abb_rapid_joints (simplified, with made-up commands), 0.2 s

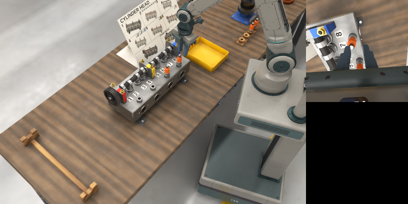R joints -9 21 -14 119 7 41 111, 482 -22 224, 0 0 -100, -86 51 0, 26. Torso joints 595. Base. Camera 246 1096 1312, 20 -57 -80, -94 -33 0
MoveAbsJ [-8.8,20.6,-13.6,119.3,7.0,40.9,111.4], v10, fine, tool0;
g_MoveTo 25.9;
Set_torso [594.7];
Set_base [0.0,0.0,0.0];

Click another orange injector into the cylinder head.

MoveAbsJ [-2.7,19.1,-14.4,123.4,7.4,39.0,102.4], v300, fine, tool0;
